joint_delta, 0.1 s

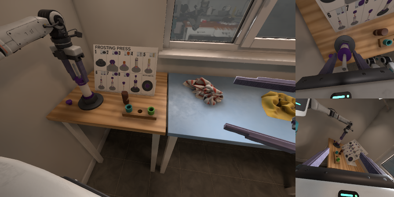R joints 21 39 4 120 -69 74 -64, 417 -119 293, 20 97 -15, 90 -12 43, 128. L joints 103 63 -95 62 -89 99 0, 499 536 172, -1 1 -100, 3 -100 -1, 66. Torso joints 384. Base. Camera 148 28 498, 69 25 -68, 34 -94 0

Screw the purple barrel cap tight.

L499501502499499501545493 B500500500
